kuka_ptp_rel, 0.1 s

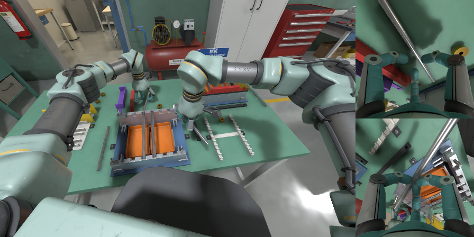R joints 96 10 -90 104 -123 107 109, 439 38 928, 8 2 -100, -66 75 -4, 6, tips 0 -15 131, 6 7 131, -6 7 130. L joints 86 30 -96 47 -118 99 -94, 648 326 824, 0 0 -100, 17 -99 0, 30, tips 0 23 133, 20 -12 133, -20 -12 132. Torso joints 302. Base. Camera 105 17 1334, 65 13 -75, 19 -98 0

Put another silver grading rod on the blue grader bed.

R: PTP_REL {A1 -1.15, A2 -3.76, A3 -0.01, A4 -2.96, A5 -1.61, A6 0.14, A7 5.03}
R: GRIP(0.0)
L: PTP_REL {A1 0.00, A2 -0.05, A3 -0.01, A4 -0.06, A5 -0.01, A6 0.01, A7 -0.01}
L: GRIP(30.2)
